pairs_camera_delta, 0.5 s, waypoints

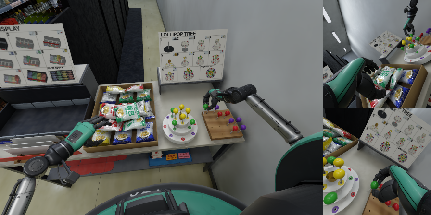R 239 -8 693, -17 64 75, -13 -77 63, 17, tips 14 31 124, 24 65 126, 6 62 124, -10 42 56, -22 42 51. L -238 104 548, 26 14 96, -40 92 -2, 64, tips 15 -7 124, 21 -86 125, 4 -86 125, -12 -87 121, -27 -89 109. Base. Camera 676, 0 -63 -77

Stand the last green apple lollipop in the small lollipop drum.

R: position x=-36 y=-9 z=-20 rotation rx=+0.0 ry=-12.5 rz=-14.7 grip=-15 thumb thumb_x=+2 thumb_y=+12 thumb_z=-4 index index_x=-1 index_y=-9 index_z=-2 middle middle_x=+0 middle_y=-3 middle_z=-1 ring ring_x=-1 ring_y=+1 ring_z=-1 little little_x=+1 little_y=-1 little_z=+1 | L: position x=+0 y=+0 z=+0 rotation rx=-0.3 ry=-0.2 rz=+0.2 grip=-1 thumb thumb_x=+1 thumb_y=+0 thumb_z=+0 index index_x=+0 index_y=-1 index_z=+0 middle middle_x=-1 middle_y=+0 middle_z=+0 ring ring_x=+0 ring_y=+0 ring_z=+0 | base forward=+0 left=+0 turn_left=+0.0
